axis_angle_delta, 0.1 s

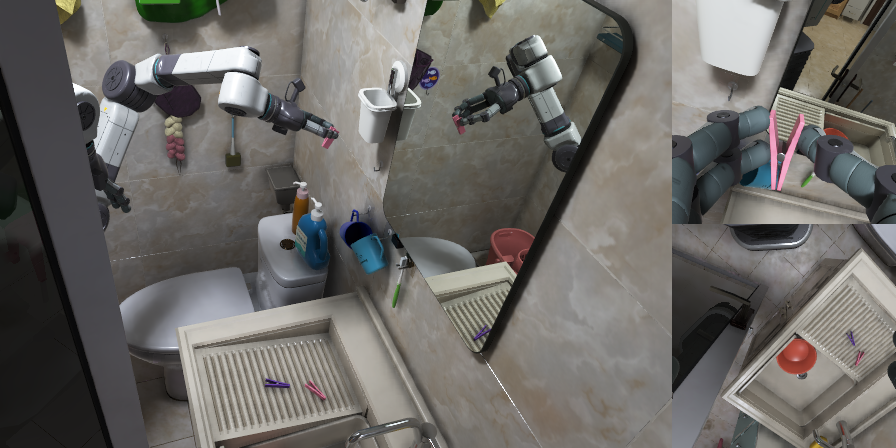R 334 62 652, 0 0 -100, 0 100 0, 126, tips 0 -75 146, 12 74 147, -12 74 147. L 556 575 663, 64 61 -45, 75 -61 25, 14, tips 0 16 146, 12 -16 147, -12 -15 146. Camera 965 -462 1348, -25 72 -65, 90 42 12

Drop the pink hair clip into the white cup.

right position: 0.0 0.0 0.0
left position: 0.0 2.5 4.6; rotation: 0.94 -0.08 -0.32 9.4; gripper: 0.0; thumb: 0.0 -0.5 -0.2; index: 0.0 0.5 -0.1; middle: 0.0 0.2 -0.1
